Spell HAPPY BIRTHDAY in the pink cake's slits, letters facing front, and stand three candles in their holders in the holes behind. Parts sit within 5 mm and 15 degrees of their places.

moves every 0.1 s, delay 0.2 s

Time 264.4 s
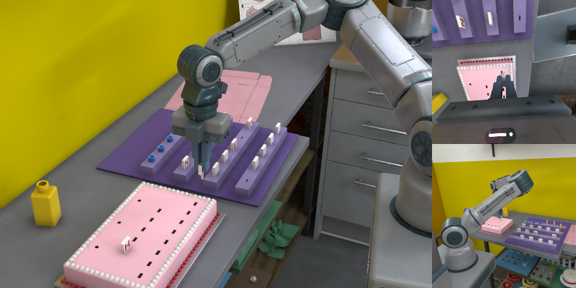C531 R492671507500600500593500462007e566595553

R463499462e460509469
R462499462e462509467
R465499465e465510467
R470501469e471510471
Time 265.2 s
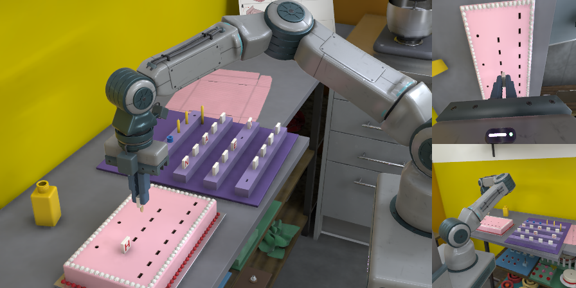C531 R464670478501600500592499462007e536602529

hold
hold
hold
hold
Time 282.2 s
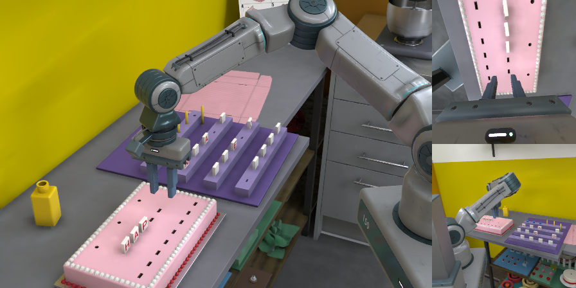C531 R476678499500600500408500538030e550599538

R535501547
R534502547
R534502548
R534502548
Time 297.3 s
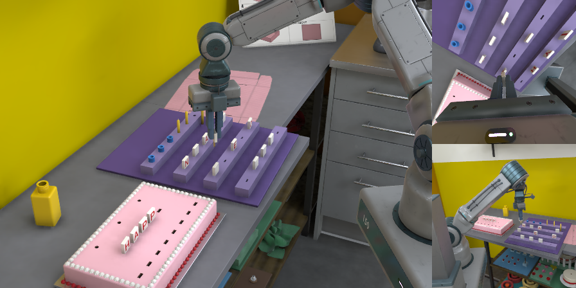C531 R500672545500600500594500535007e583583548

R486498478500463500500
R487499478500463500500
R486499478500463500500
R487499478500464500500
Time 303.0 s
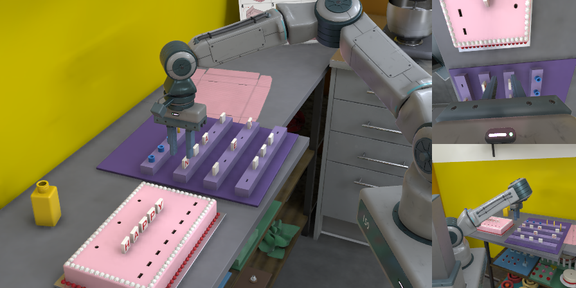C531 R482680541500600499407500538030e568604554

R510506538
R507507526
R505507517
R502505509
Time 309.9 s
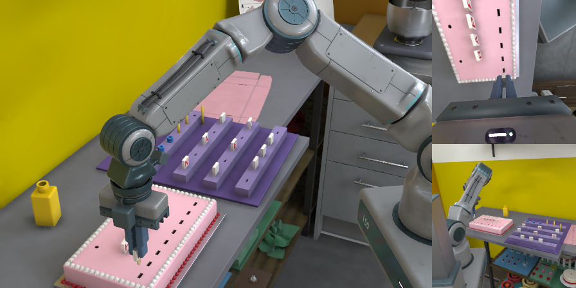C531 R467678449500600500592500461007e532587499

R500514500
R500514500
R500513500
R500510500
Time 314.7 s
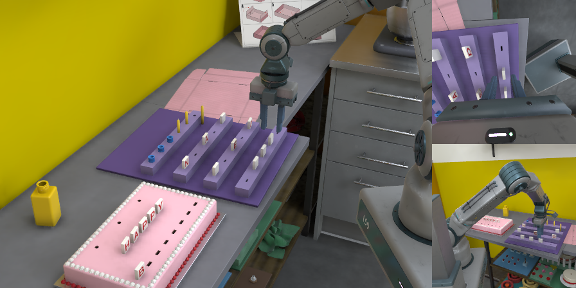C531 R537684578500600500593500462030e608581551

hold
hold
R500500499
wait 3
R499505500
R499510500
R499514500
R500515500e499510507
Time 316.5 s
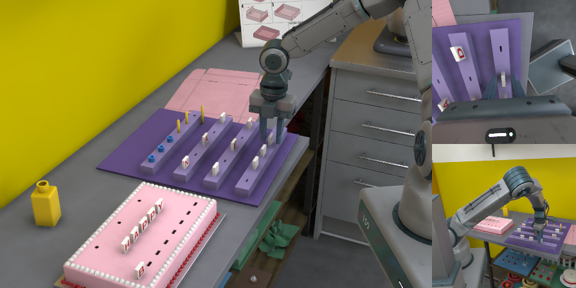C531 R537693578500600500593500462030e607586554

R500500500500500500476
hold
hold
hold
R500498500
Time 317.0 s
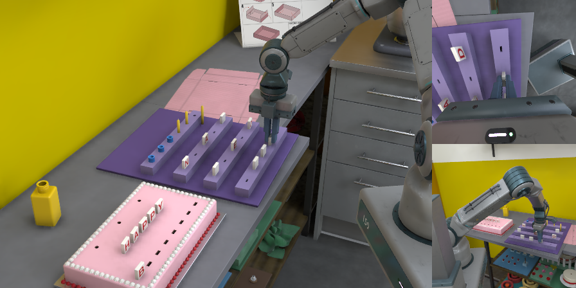C531 R537693578500600500593500462007e607586554

R500493500500500500497
R500484499500499500504
R499473499
R496465493500494500500
R489461482500484500500
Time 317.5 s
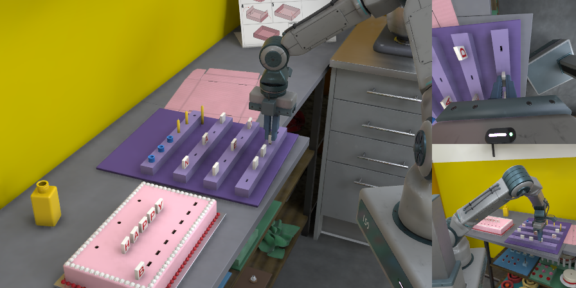C531 R537690578500600500593500463007e608584553

R483465469500474500500
R477475459500470500500
R474487454499468499500
R472494452499466499500
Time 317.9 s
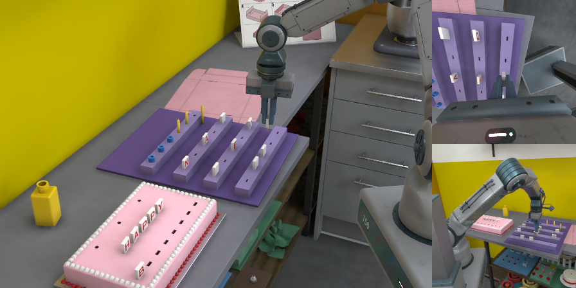C531 R533675571499600501598501482007e609577548

R473498452500465500500
R474499452500464501500
R474499453500464500500
R474499455499464500500
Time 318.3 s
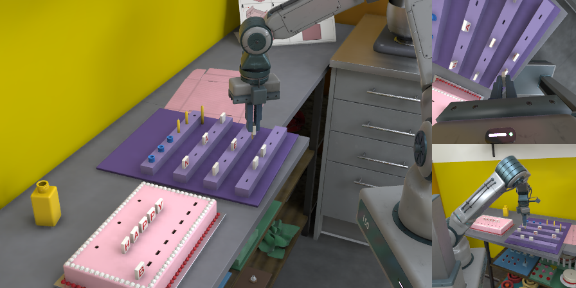C531 R522672551500600500596500530007e602577547

R474499456499464500500e474512505
R475499456499464500500e472513504
R476499456500464500500e469513501
R475499456500464500500e468513499
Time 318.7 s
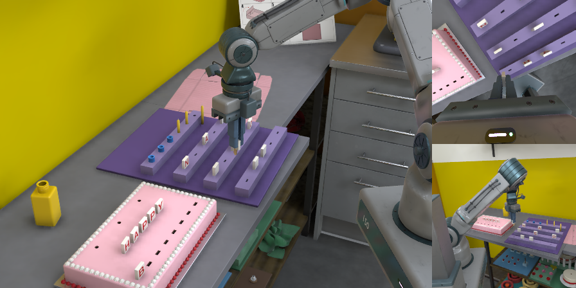C531 R512671532500600500568500573007e592580548

R476499457500464500500e466513497
R475499457500464500500e465513495
R475498456500464501500e464514493
R475499455500464501500
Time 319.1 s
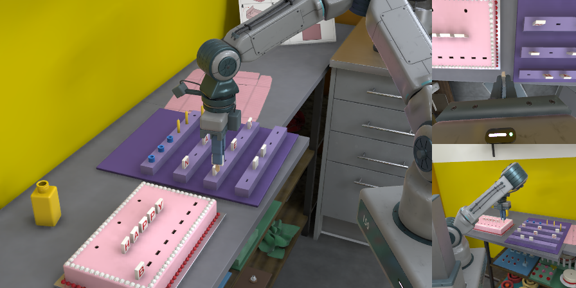C531 R502671514500600500523500597007e579585548

R475499455500464500500
R474499454500464500500
R473499452500464500500
R473499452500465500500
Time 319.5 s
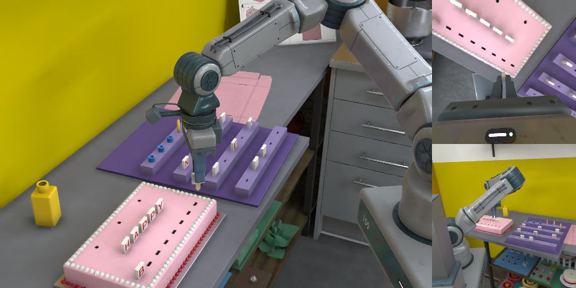C531 R492670496500600500471500596007e563591544

R473499452500466500500
R473499451499468500500e461519471
R475500454499472501500
R478502461500477501500
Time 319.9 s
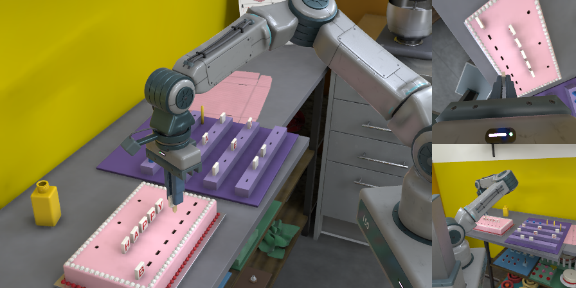C531 R481670476500600500429500570007e546597534

R483504471500484501500
R488506479500491500500
R493505488500496500500
R497504494
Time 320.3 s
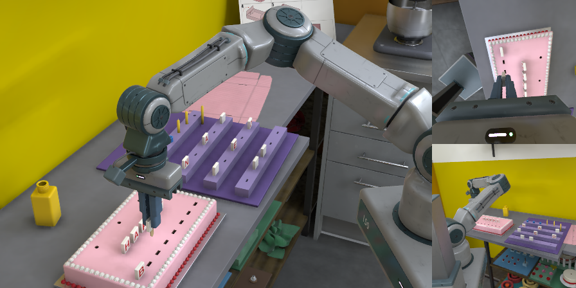C531 R472670460500600500409500542007e534603522

hold
hold
hold
R502510501
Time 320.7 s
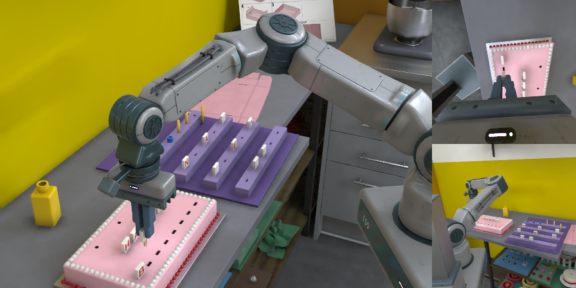C531 R470672456500600500408500539007e532605519

R502520502
R501526502
R500525501e497507500
R501521500e498502498
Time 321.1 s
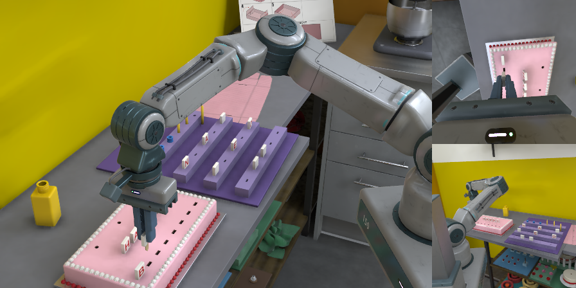C531 R470676457500600500408500539007e531606520

R501516500e499499497
R500514500e499501498
R500514500
R500516499
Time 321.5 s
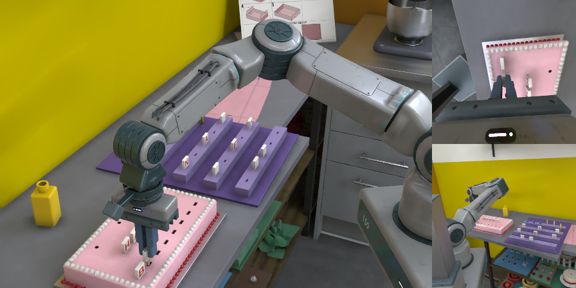C531 R471685457500600500408500539007e530608520

R500512499
hold
hold
hold
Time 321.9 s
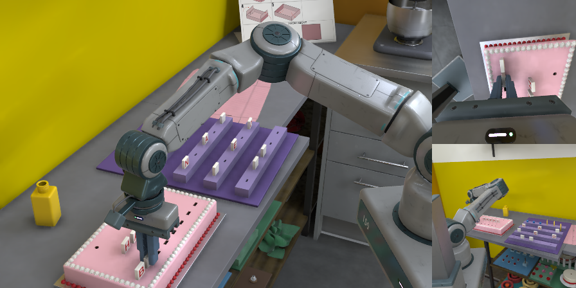C531 R471689457500600500408500539008e530609519

R500503500500500500523
hold
hold
R499499500
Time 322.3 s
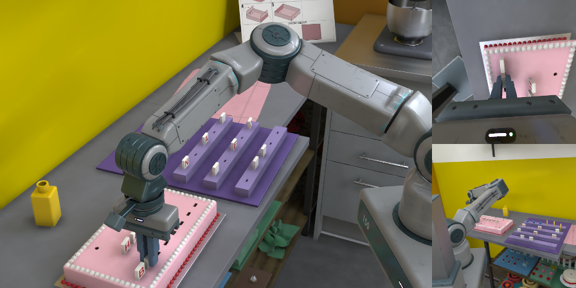C531 R471690457500600500408500539015e530610519

R499498500
R500495500
R500489501
R501479503
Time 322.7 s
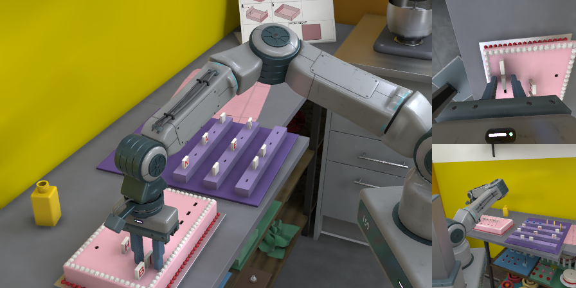C531 R470690457500600500408500539030e529610519

R502472508
R506475525
R510483543
R513492554
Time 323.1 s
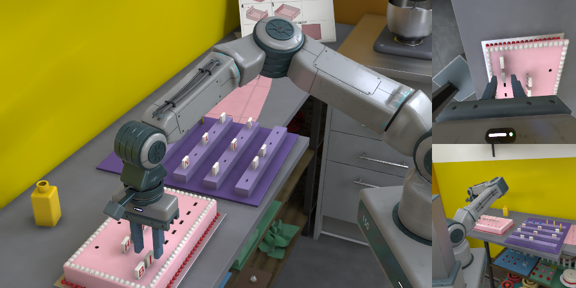C531 R471683458500600500408500539030e532606520

R514497556
R514501556500499500500
R514501556e530503532
R513501555
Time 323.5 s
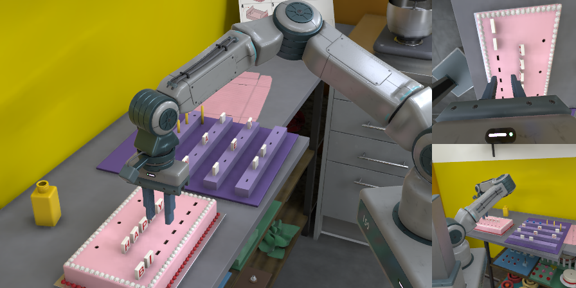C531 R475678478500600500408500539030e543602533

R514502555
R514502556
R514501556
R513501556
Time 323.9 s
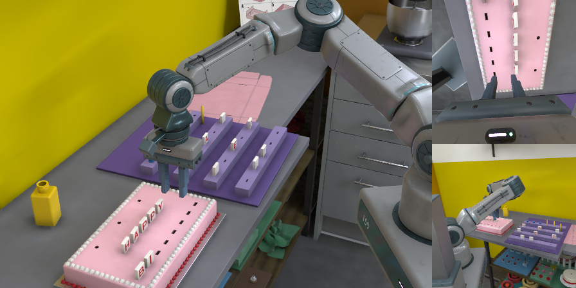C531 R481679501499600500408500538030e556602545

R513501556
R513501556
R514501555
R514502555e523510514
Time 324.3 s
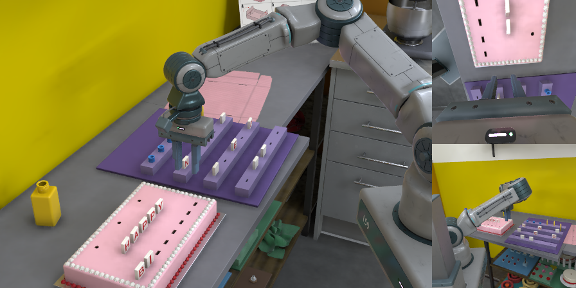C531 R486679524500600500408500538030e568603553

R513502555500499499500
R513502555
R513501555e516501505
R514501555e513495502
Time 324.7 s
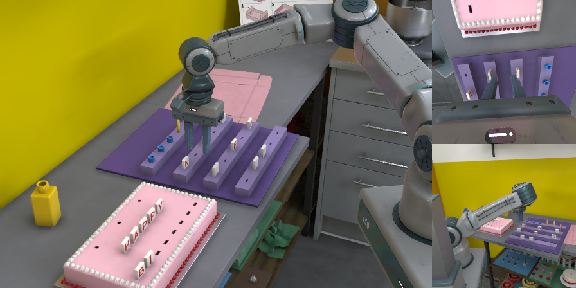C531 R492680547500600500407500538030e578607559

R514501556
R514501556
R514502556
R513502555
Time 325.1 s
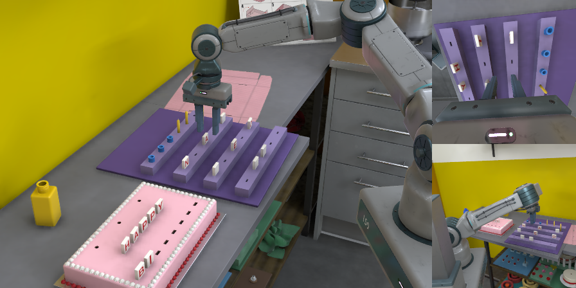C531 R497680570500600500407501538030e583607561

R513503554
R512504548e494508501
R510505540e492505499
R506505528
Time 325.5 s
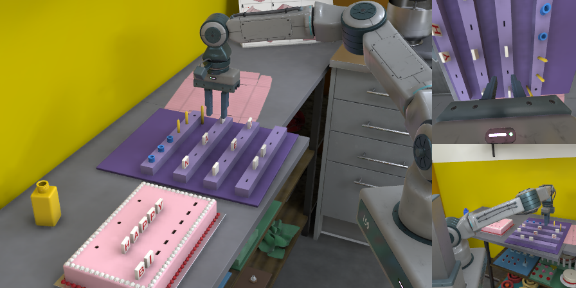C531 R502681593500600499407500538030e585613563

R504507518
R502505509
R501503504
hold
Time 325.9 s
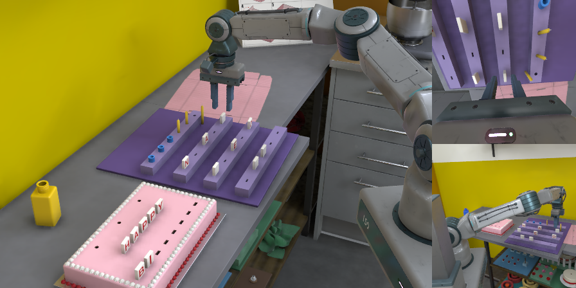C531 R505684606500600500407500537030e582616563

hold
hold
R500504500
R499510500500499500500
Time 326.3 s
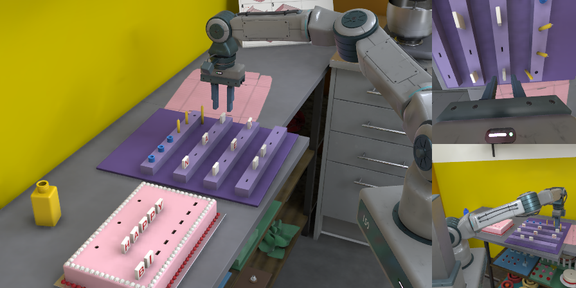C531 R505684607500600500407500538030e581616563

R499515500
R499516500e497504500
R500514500e497500499
R500511499e497499499
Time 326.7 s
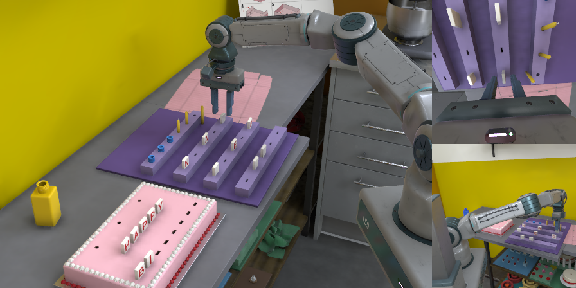C531 R505689607500600500407500537030e581618563

R500507499
hold
R500500500
hold
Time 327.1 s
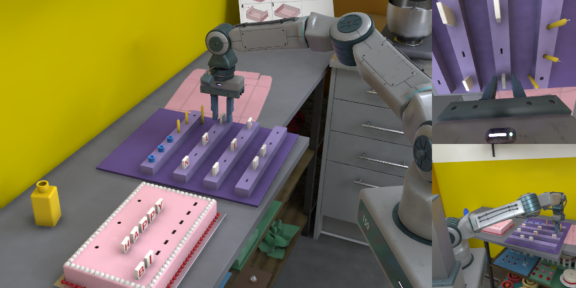C531 R505693607500600500407500537030e580618563

hold
R500500500500500500476
hold
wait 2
R500498500
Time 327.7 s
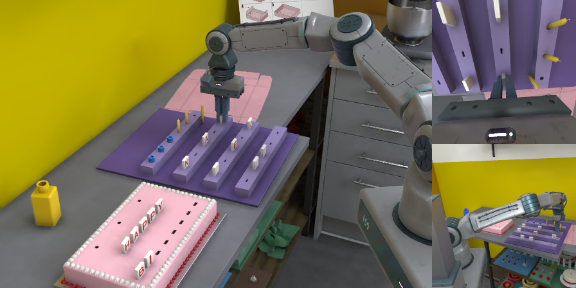C531 R505693607500600500407500537007e580618563

R500493500500500500497
R500484500500501500504
R500473499
R498464491500507500500
R495459478500517500500
